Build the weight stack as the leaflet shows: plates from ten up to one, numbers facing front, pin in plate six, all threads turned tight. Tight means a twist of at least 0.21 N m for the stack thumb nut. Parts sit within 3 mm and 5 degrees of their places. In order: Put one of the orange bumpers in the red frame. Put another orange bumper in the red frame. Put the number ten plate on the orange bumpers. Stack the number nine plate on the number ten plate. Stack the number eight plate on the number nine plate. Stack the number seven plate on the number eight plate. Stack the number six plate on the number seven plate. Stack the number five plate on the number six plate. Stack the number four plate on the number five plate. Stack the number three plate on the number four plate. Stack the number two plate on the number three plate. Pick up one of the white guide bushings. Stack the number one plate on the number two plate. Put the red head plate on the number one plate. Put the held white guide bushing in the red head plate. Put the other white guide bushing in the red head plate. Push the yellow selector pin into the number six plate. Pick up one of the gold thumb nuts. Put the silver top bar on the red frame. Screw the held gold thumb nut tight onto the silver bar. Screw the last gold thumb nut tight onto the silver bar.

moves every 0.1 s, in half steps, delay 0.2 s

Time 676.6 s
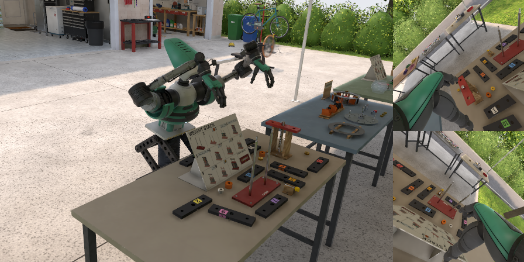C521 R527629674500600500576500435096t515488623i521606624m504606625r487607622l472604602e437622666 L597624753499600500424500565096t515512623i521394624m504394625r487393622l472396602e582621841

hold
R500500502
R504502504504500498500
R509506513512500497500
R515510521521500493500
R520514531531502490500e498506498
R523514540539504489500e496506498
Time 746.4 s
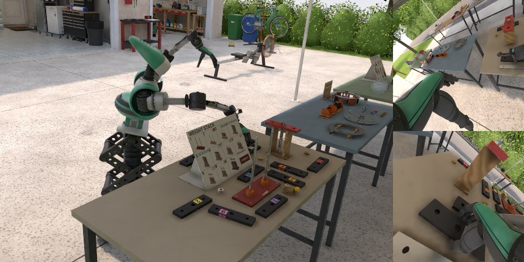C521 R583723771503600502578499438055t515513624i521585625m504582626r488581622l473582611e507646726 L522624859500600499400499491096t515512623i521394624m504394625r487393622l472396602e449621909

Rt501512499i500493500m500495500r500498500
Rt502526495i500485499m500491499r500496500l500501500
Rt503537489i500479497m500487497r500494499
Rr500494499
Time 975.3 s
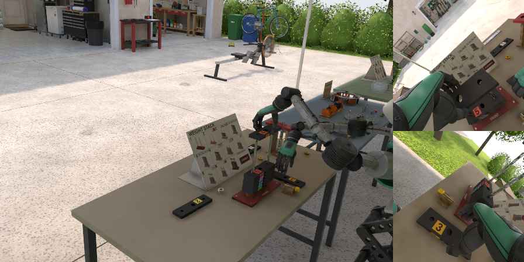C521 R626709662502600498441500419076t515501624i521592626m504592625r487593621l472594607e720660695 L584648630501600498571498430050t515487625i521421625m504422625r487424622l472427609e634632543

L504510498t504461489r501505499
L504502500
hold
hold
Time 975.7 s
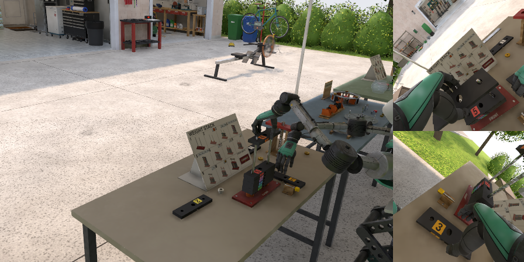C521 R626709662502600498441500419076t515501624i521592626m504592625r487593621l472594607e720660695 L583653629501600498571498430050t516487625i521421625m504422625r487423621l472427609e634635542

hold
L506506498
L504528500
L504562500
L504588500
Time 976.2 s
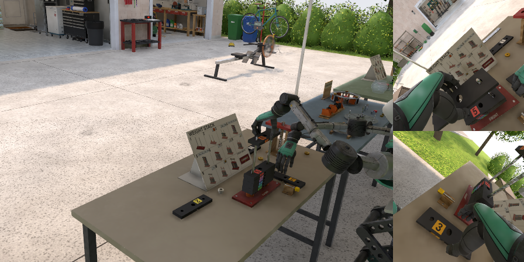C521 R626709662502600498441500419076t515501624i521592626m504592625r487593621l472594607e720660695 L583654629501600498571498430050t516487625i521421625m504422625r487424621l472427609e634635541

L504606500
L506610500e504530476
L506596500e505524480
L506576498e503518488
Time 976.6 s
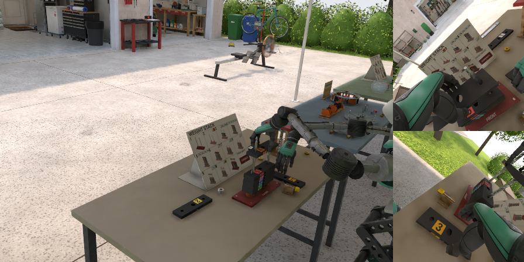C521 R626709662502600498441500419076t515501624i521592626m504592625r487593621l472594607e720661695 L583671629501600498571498430050t516487625i521421625m504422625r487424621l472427609e634641538

L504550500t502461489e503512490
L504530500e500508498
L504518500e502506494
L504510500502498502500e502504494
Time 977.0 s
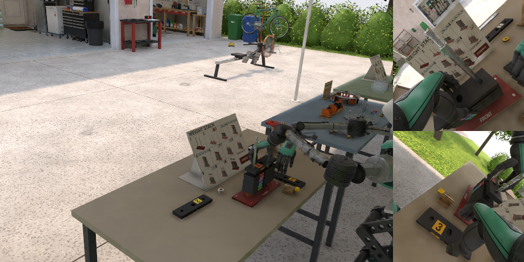C521 R626709662502600498441500419076t515501624i521592626m504592625r487593621l472594607e720661696 L584689629501600498571498430050t516487625i521421625m504422626r488423621l472427609e634645535

L504504500e500500500
hold
hold
hold
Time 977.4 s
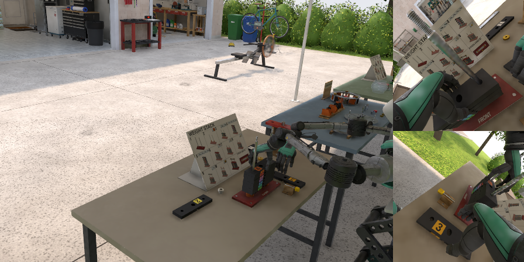C521 R626709661502600498441500419076t515501624i521592626m504592625r487593621l472594607e720660695 L584692629500600499572499430050t516486625i521421625m504422626r488423621l472427609e634646535

L504504498t501470494i500517497m500510498r500504500
Lt500490499i500506499m500503499r500501500
L504502498t500501500i500499500m500499500r500499500l500499500
Lt500501500i500499500m500499500r500499500l500498500
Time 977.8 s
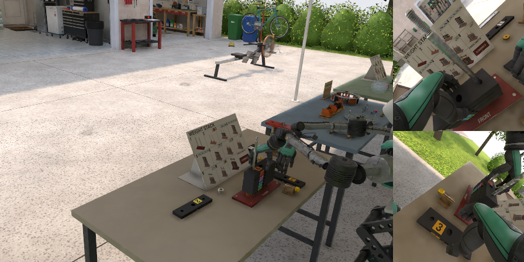C521 R626709662502600498441500419076t515501624i521592626m504592625r487593621l472594607e720661695 L584692629500600499572499430051t515487625i521421625m504422626r487423622l472427609e634646535

Lt500502500i500498500m500498500r500498500l500497500
Lt500502500i500498500m500498500r500498500l500497500
Lt501506500i500495500m500495500r500494500l500493500
Lt500509500i500489500m500490500r500490500l501488500
L498502500r500490500l501488500
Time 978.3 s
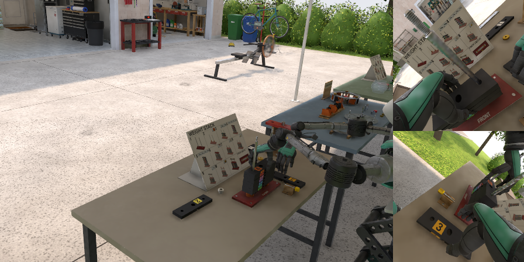C521 R626709662502600498441500419076t515501624i521592626m504592625r487593621l472594607e720661696 L584693630500600499572499430057t515490625i521418625m504419626r487420622l472423609e634646535

L496502500t500504500i500495500
L498502500i500501500l500496499
L500500498t500499500l499497499
hold
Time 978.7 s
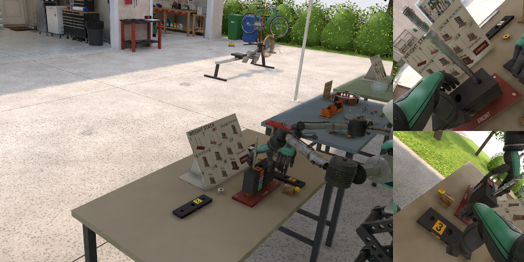C521 R626709662502600498441500419076t515501624i521592626m504592625r487593621l472594607e720661696 L584693629500600499572499430074t515498625i521408625m504410626r487410622l473411609e634646535

hold
R500512498t500503500i500497500m500497500r500497500l500497501
R498526498t500505500i500498500m500499500
R498546498t500515500i500494500m500496499r500497500
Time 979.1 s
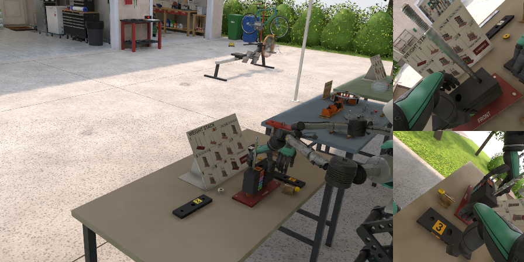C521 R626709662502600498441500419076t515501624i521592626m504592625r487593621l472594607e720661696 L584693629500600499572499430072t515497625i521410625m504409626r487409622l472409609e634646535

R498556498t500501500i501500500m499500500
R500554498i500499500m500499500
R500538498i500501500e498512494
R500518500m500499500
